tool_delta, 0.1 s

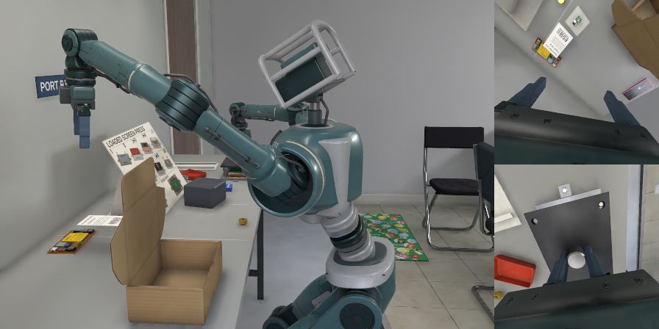R -43 425 1918, -1 100 0, 100 1 -9, 31. L -385 172 1025, -11 99 6, 43 10 -90, 110. Base. Camera 504, 0 23 97, 100 1 0

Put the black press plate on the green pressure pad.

R500500502500500500492 L500501500 B500500500
